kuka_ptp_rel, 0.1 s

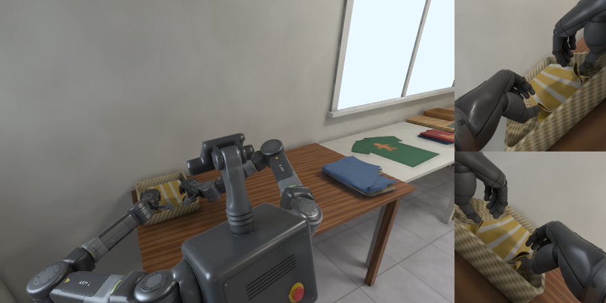R joints 120 30 -118 113 17 -64 107, 631 -51 58, 54 10 -84, 82 15 55, 24, tips 15 27 125, 21 67 125, 4 67 125, -12 67 121, -28 69 109. L joints 89 44 -79 109 24 -44 61, 647 76 59, 49 -24 -84, -76 36 -54, 24, tips 15 -27 124, 21 -67 126, 4 -66 125, -13 -67 122, -28 -69 109. Torso joints 129. Base. Camera -273 256 701, 77 -48 -41, -54 -84 -5

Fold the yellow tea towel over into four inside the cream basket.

R: PTP_REL {A1 0.35, A2 0.29, A3 0.27, A4 1.12, A5 0.37, A6 -0.79, A7 -0.12}
R: GRIP(24.1)
L: PTP_REL {A1 0.15, A2 0.37, A3 0.22, A4 1.07, A5 0.21, A6 -0.76, A7 0.11}
